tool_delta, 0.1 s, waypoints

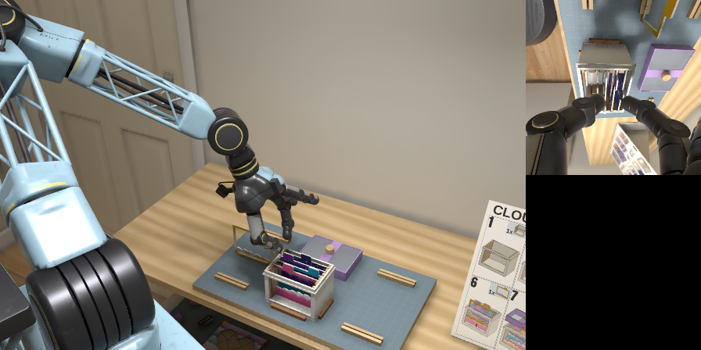R 5 789 1014, 37 93 -8, 49 -12 86, 20, tips 0 -23 176, 30 122 160, 0 21 178, -30 122 160. Base. Camera 1767, -2 53 85, 100 4 0

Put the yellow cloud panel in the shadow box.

R541533489500499500501t500499499i500503497m500500500r500502498 B500500500
